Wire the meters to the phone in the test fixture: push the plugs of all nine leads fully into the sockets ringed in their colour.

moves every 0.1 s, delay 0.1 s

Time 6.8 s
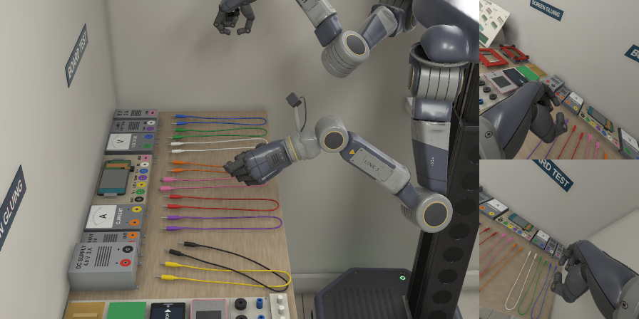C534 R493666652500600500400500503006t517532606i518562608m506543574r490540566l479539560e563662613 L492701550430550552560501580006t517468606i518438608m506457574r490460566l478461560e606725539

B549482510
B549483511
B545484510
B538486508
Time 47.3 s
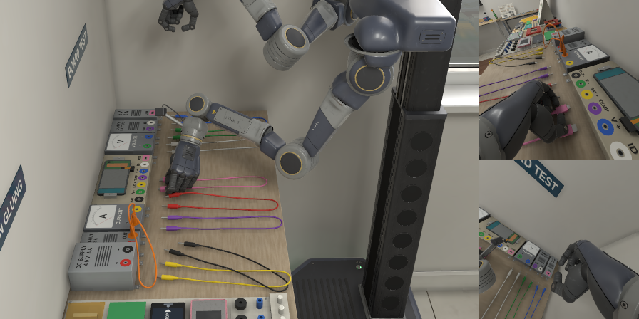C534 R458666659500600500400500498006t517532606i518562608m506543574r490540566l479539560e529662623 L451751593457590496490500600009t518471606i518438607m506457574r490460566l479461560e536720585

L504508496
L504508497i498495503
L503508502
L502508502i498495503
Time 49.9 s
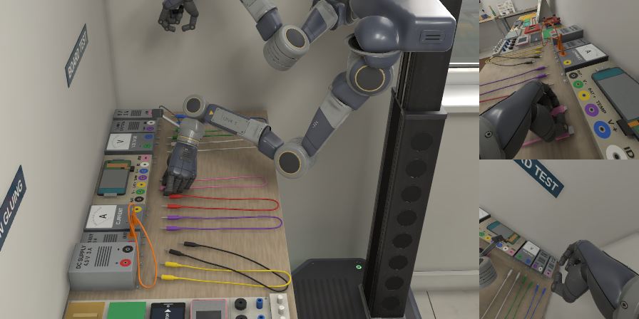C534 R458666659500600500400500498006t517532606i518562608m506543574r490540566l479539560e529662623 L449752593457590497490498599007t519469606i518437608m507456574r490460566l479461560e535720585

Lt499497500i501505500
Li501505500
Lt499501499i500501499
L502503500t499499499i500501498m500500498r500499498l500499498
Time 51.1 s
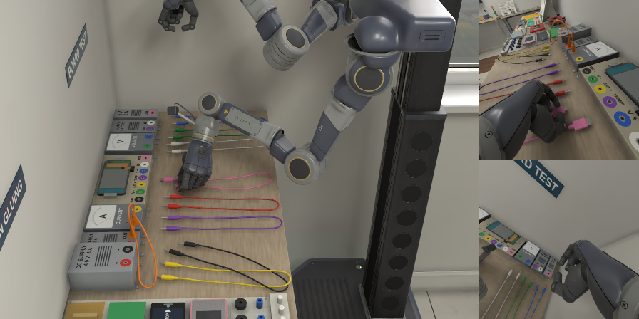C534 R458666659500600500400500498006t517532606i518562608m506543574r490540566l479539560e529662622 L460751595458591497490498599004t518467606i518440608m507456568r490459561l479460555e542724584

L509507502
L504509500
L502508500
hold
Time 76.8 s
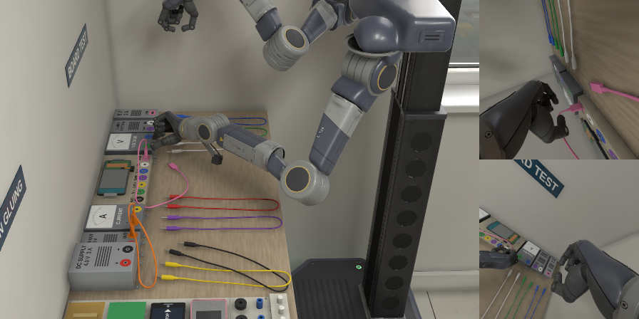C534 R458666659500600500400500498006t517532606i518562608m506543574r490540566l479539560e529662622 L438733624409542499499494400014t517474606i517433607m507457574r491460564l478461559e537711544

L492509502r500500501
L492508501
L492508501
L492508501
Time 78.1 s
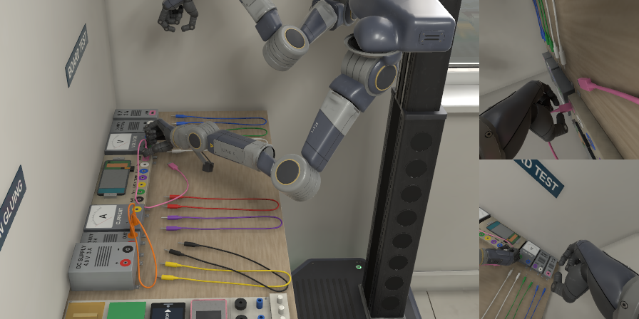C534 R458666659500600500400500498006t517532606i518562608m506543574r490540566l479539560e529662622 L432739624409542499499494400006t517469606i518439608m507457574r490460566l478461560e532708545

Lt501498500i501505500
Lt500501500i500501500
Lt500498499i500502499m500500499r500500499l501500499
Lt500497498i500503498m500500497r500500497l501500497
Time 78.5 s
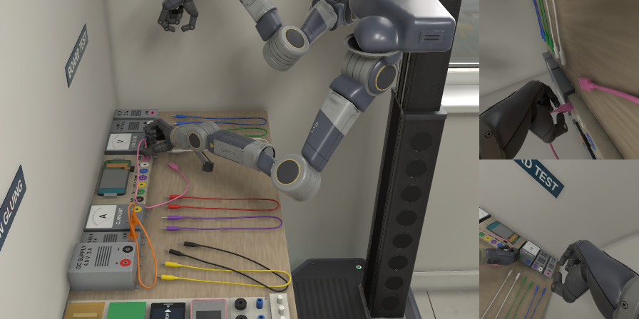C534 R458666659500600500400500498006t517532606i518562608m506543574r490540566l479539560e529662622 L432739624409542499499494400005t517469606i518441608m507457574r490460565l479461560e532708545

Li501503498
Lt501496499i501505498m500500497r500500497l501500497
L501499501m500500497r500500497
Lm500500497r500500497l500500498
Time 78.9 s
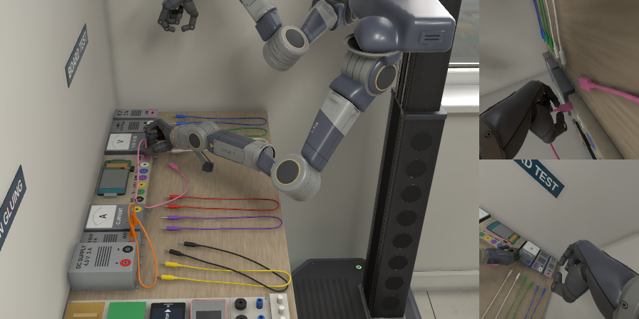C534 R458666659500600500400500498006t517532606i518562608m506543574r490540566l479539560e529662622 L432739624409542499499494400003t517467606i518442608m507457570r490460562l479461556e532708545

Lt500496498m500500497r500500497l500500498
Lm500500497l500500498
Lm500500497r500499498l500499498
L501500500501501500500t500494497i501507496m500499498
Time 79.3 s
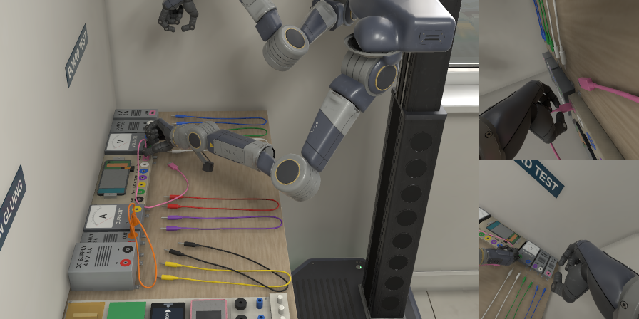C534 R458666659500600500400500498006t517532606i518562608m506543574r490540566l479539560e529662622 L432739624409542499499494400003t518467606i518442608m507457566r491460559l479461554e531708545

L501500500506501500500t502487493i503514492r499498499l500499499
L501501498511500501500t503479487i505521485
L501501498511500500500t503478486i505521485m500499499r499499499l500499499
L501504499507499500500t503477485i505520485r500499499
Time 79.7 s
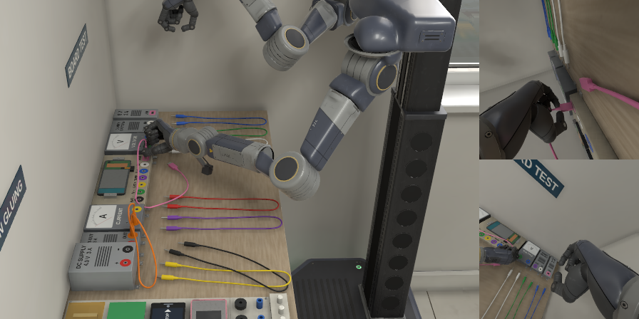C534 R458666659500600500400500498006t517532606i518562608m506543574r490540566l479539560e529662622 L431738624409541504498505400000t518466606i519445607m507456564r490458557l478459552e530705542

L501510500504495500500t503482489i504516489l500499499
L502517500501493499500i503516490m500500499r500499499
L504525502499498498500
L503523502499504500500t504481487i504518487
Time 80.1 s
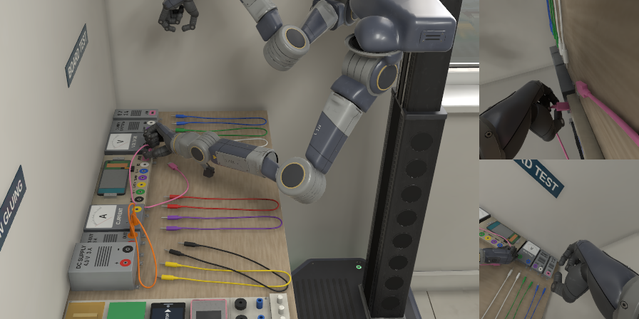C534 R458666659500600500400500498006t517532606i518562608m506543574r490540566l479539560e529662623 L431741624409541502503511401000t516459604i520450606m507454561r490457556l478458551e534709545

L501519497499504499500t504480486i504519486
L500516496t505479486
L500507498498501498500t505479485i505520484
L500499499
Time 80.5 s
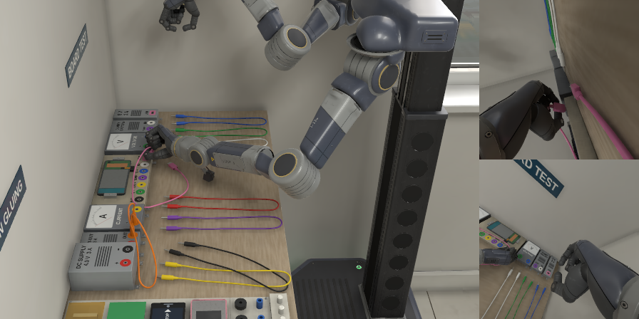C534 R459666659500600500400500498006t517532606i518562608m506543574r490540566l479539560e529662623 L432741624409541505499511401000t516458606i519449607m507454560r490457556l478458551e529702541

L499498499499501499500t505479484i505521483
Lt505478483
Li505521482
L502501501
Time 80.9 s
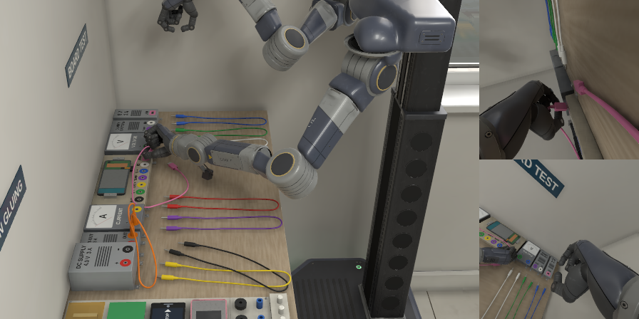C534 R458666659500600500400500498006t517532606i518562608m506543574r490540566l479539560e529662623 L431741623409542506499510401000t516458606i519450607m507455561r490457556l478458551e528701540

Lt505478483i505521482
Lt504486490i503513489m500501504r500501502l501501501
Lt502501498i500496497m500502508r500504504l501502505
Lt501514500i498484500m500500508r500502508l500501505
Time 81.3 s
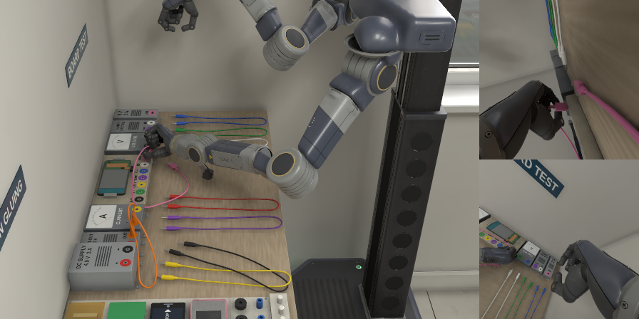C534 R458666659500600500400500498006t517532606i518562608m506543574r490540566l479539560e529662622 L431740623409542506499511401000t516458606i520450607m507456562r490458557l478459552e529701540

Li498483501m499500511r500501507l500501503
Lt501514502i498487502m499500510l500500502
Lt500506501i499495501m500500508r500500502l500500502
Lt500502500i500499500m500500505
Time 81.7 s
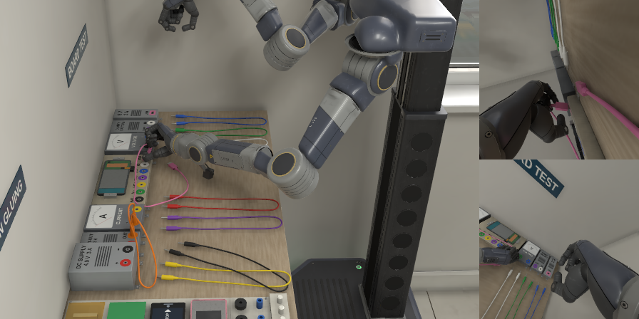C534 R458666659500600500400500498006t517532606i518562608m506543574r490540566l479539560e529662623 L432740624409542506498511401015t517474607i517432608m506456574r490460565l478460557e529701540

L500504500i500501500m500500504r500500501l500500502
L507504500
L514502499m500501503
L515494499m500501502l501501500e520516500
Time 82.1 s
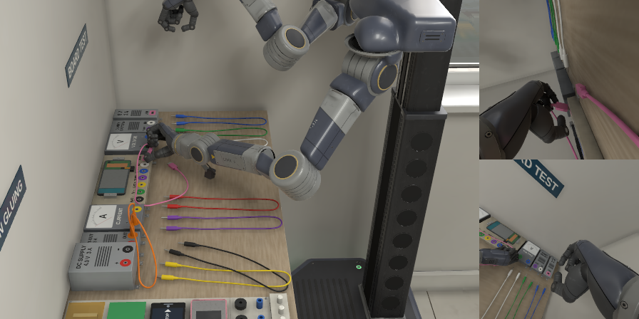C534 R458666659500600500400500498006t517532606i518562608m506543574r490540566l479539560e529662623 L435740623409542506499511401015t517474606i517432608m506456577r490460566l478460559e532705540

L514486499m500501500l501501500e520516502
L510486500m500501500e514511502
L506490500m500500499e507505501
L503494500m500500498e502501500
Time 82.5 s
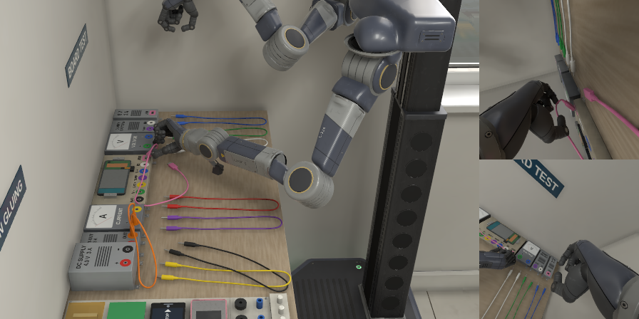C534 R458666659500600500400500498006t517532606i518562608m506543574r490540566l479539560e529662622 L439736623409542506499510401014t517474606i517432608m506457577r490460566l479461559e539710540

Le499500500
hold
Lm500499499
hold
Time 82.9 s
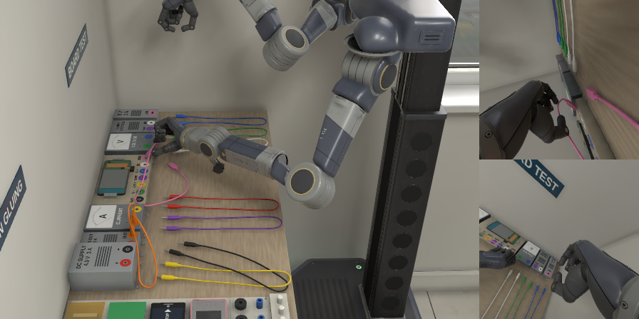C534 R458666659500600500400500498006t517532606i518562608m506543574r490540566l479539560e529662622 L439735623409542506499510401014t517474606i517432608m506457575r490460566l479461559e539710540

hold
hold
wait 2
L501501504t500497500i500504500
L501503506t500495500i500505500
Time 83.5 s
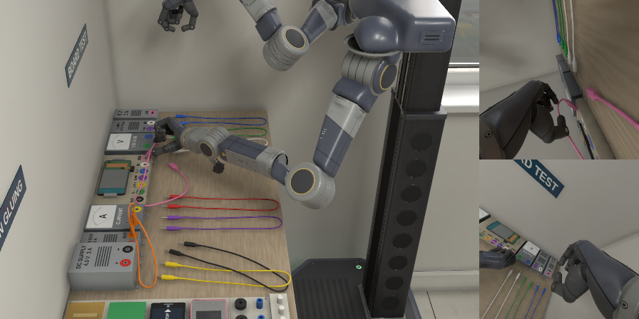C534 R458666659500600500400500498006t517532606i518562608m506543574r490540566l479539560e529662622 L439735623409542506499510401015t517474606i517433608m506456574r490460566l479461559e539710540

L502505507t500496499i501504498m500500499
L501506506t501487495i502512494m500500497r500500497l500500498
L500506506t502480490i504518489m500500497
L501506505t502483492i503515492m500500497r500500497l501500497
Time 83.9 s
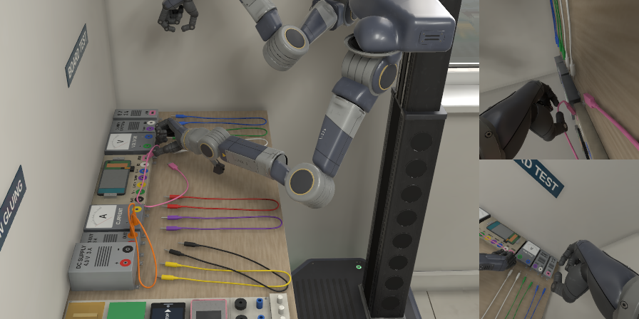C534 R458666659500600500400500498006t517532606i518562608m506543574r490540566l479539560e529662622 L439738625409542506499510401000t518464603i519443604m506456572r490460565l479461558e539712543

L501504504t501492497i501507498m500500497r500500497
Lt501497500i501504501m500500497r500500497l501499498
Lt500499500i500502501m500500497r500500497l500499498
Lt500499501i500502501m500500497r500500497l500500498
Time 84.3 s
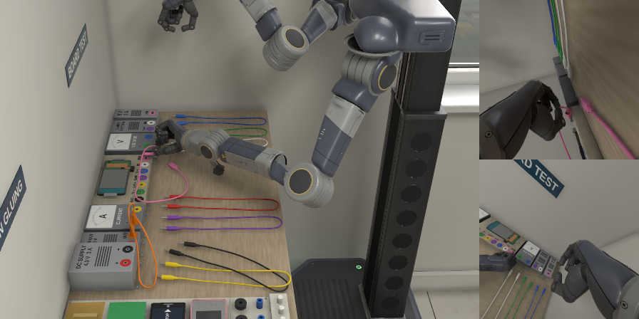C534 R458666659500600500400500498006t517532606i518562608m506543574r490540566l479539560e529662622 L439739626409542506499510401000t518460604i520446605m506456568r490460561l479460555e539712544

Lm500500497l500500498
Lt500500501i500501501m500500497r500499498l500499498
hold
L503496503499500500500i500500501m500500501r500498500l500499501
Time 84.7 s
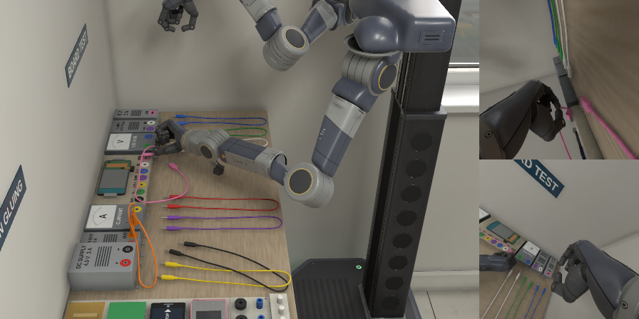C534 R458666659500600500400500498006t517532606i518562608m506543574r490540566l479539560e529662622 L439739626409542506499510401000t517461605i519446607m506456564r490460558l479459552e539712544

L504491503497499500500m500500503r500499502l500500502
L508485502495496500500m500500504r500500503l500501503e521525527
L513481500493492500500t500500501m500500504r500500503e528530538
L521484498493487499500m500500503r500500503l501501502
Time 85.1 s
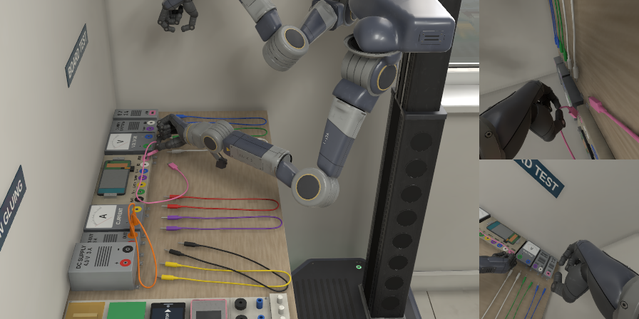C534 R458666659500600500400500498006t517532606i518562608m506543574r490540566l479539560e529662623 L442734627409542498504503400000t517461606i519446608m506456568r490459561l478460555e547721554

L530491496496483499500m500500503l501501502
L536497494499480499500
L538498494500479499500m500500502r500501501l500500501
L539499494500480499500l500500501
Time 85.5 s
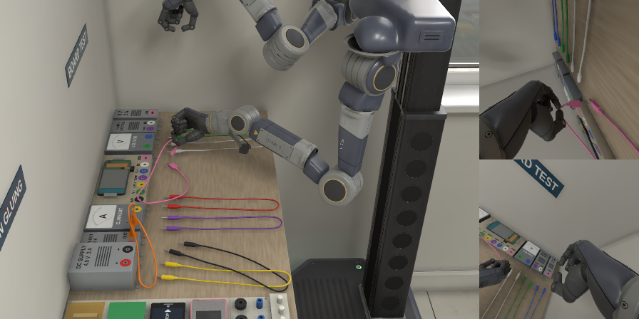C534 R458666659500600500400500498006t517532606i518562608m506543574r490540566l479539560e529662623 L454731624414544475528500404000t517462607i519446608m507456571r491459563l479461557e562729568

L538499494500480499500r499500501
L533498496500482500500
L526497498500486501500r500500501
L517498499500491500500
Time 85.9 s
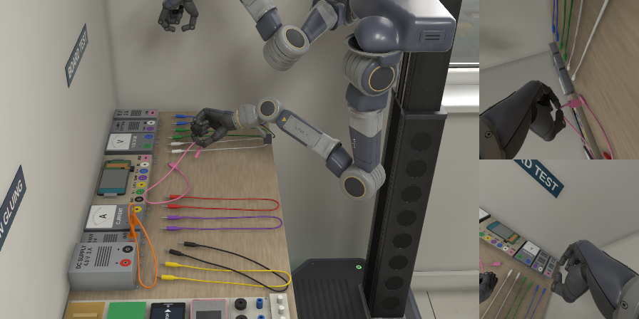C534 R458666659500600500400500498006t517532606i518562608m506543574r490540566l479539560e529662623 L471731620425545451555500416000t517462607i519446608m507456572r490460564l479461558e579730576

L509499500500495500500m500500501
L504499500
L503500501500499500500
hold
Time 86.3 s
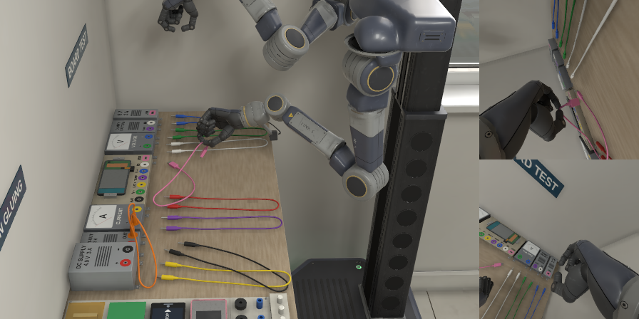C534 R458666659500600500400500498006t517532606i518562608m506543574r490540566l479539560e529662623 L473731619428545447559500419000t517462607i519446608m507457573r490460565l479461558e579730576

L501500501
hold
hold
hold
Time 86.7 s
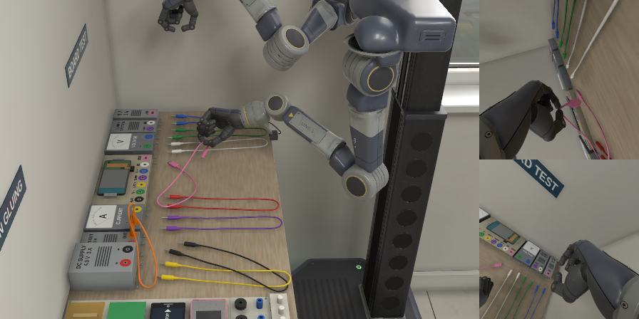C534 R458666659500600500400500498006t517532606i518562608m506543574r490540566l479539560e529662623 L473731619428545447559500419000t517462607i519446608m507456573r490460565l479461558e579730576

L500499500
hold
hold
L501500500
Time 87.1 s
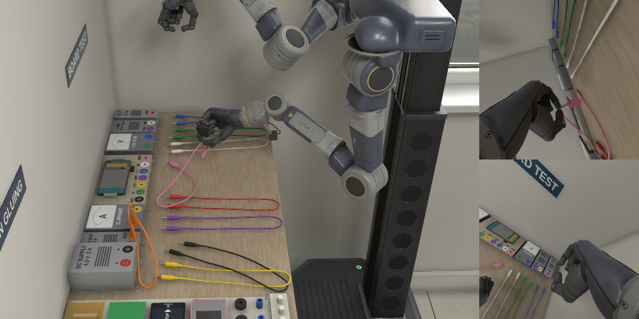C534 R458666659500600500400500498006t517532606i518562608m506543574r490540566l479539560e529662623 L473731619428545447559500419000t517462607i519446608m507456573r490460565l479461558e579730576

hold
hold
L502500501503498496500
L504500501507495491500
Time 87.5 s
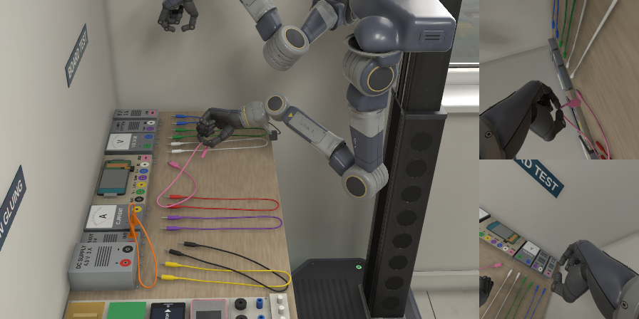C534 R458666659500600500400500498006t517532606i518562608m506543574r490540566l479539560e529662623 L473731619429546447559500420000t517462607i519446608m507456573r490460565l479461558e579730576

L505500502511492487500
L505500502514490484500
L506500502516489483500
L507501502517489483500
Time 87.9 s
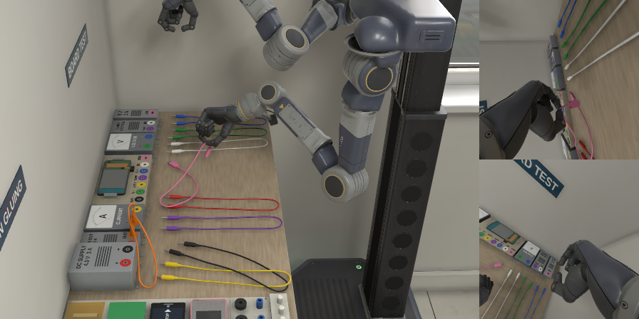C534 R458666659500600500400500498006t517532606i518562608m506543574r490540566l479539560e529662623 L475732620447568450569500428000t517462607i519446608m507456573r490460565l479461558e565730573

L507501502518489484500
L506502501518489485500
L504506499518489486500
L502510496518490487500
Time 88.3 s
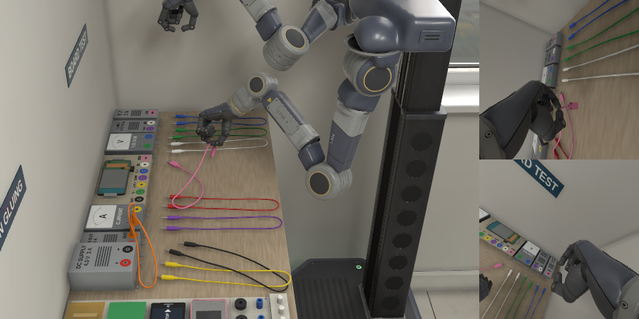C534 R458666659500600500400500498006t517532606i518562608m506543574r490540566l479539560e529662623 L479735621477591467581500442000t517462607i519446608m507456573r490460565l479461558e555728572

L500512494516491490500
L499513493513492493500
L497513490508495495500
L495511488503498498500
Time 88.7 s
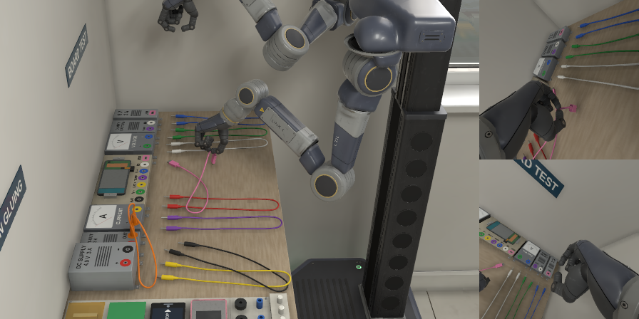C534 R458666659500600500400500498006t517532606i518562608m506543574r490540566l479539560e529662623 L479740619490598483587500451000t517462607i519446608m507456573r490460565l479461558e558729572

L495509488
L495509488
L495510488498500502500
L495510488496500502500
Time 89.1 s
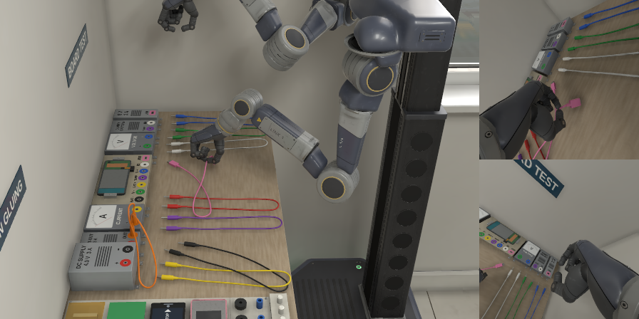C534 R458666659500600500400500498006t517532606i518562608m506543574r490540566l479539560e529662623 L476745613491598484588500452000t517462607i519446608m507456573r490460565l479461558e561729572

L495509489496500502500
L495508490496500502500
L496508491496500502500
L496508492497500502500
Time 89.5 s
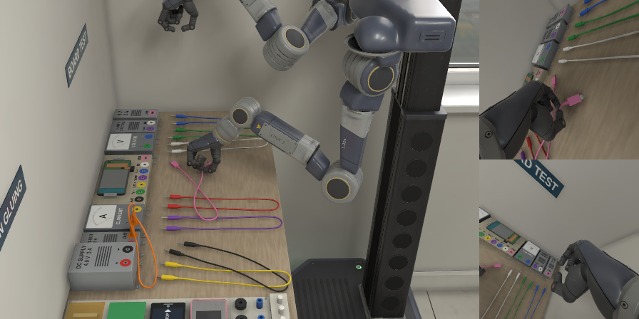C534 R458666659500600500400500498006t517532606i518562608m506543574r490540566l479539560e529662623 L474749608489597478588499452000t517462607i519446608m507456573r490460565l479461558e564730573

L497506494
L499503496499500501500
L500501498
hold
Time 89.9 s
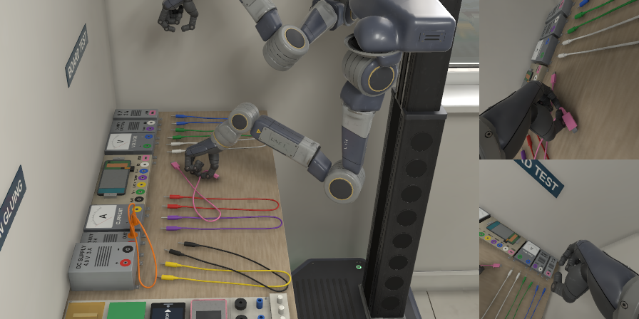C534 R458666659500600500400500498006t517532606i518562608m506543574r490540566l479539560e529662623 L472751606487596476588500452000t517462607i519446608m507456573r490460565l479461558e566730573

hold
hold
L504499501500505500500
L507499502500510500500
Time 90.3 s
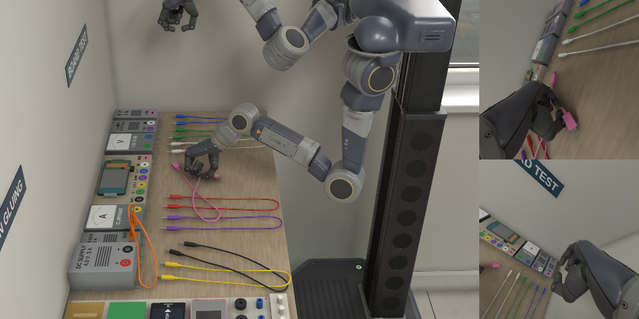C534 R458666659500600500400500498006t517532606i518562608m506543574r490540566l479539560e529662623 L473751606486596476586500449000t517462607i519446608m507456573r490460565l479461558e566730573

L510500502501515500500
L512500502501518499500
L513500502501520499500
L513500502501520499500
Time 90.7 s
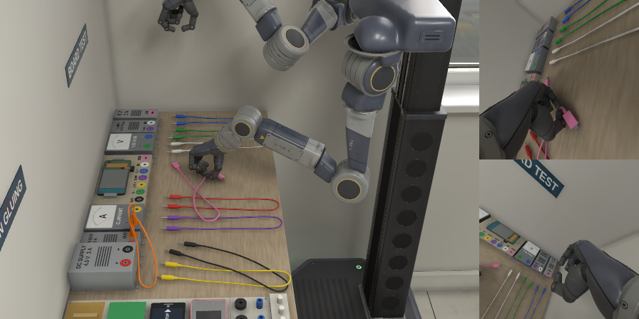C534 R458666659500600500400500498006t517532606i518562608m506543574r490540566l479539560e529662623 L476751606482597481573500432000t517462607i519446608m507456573r490460565l479461558e570730574

L510500501501515499500
L506500501501510499500
L503500501500505500500
hold
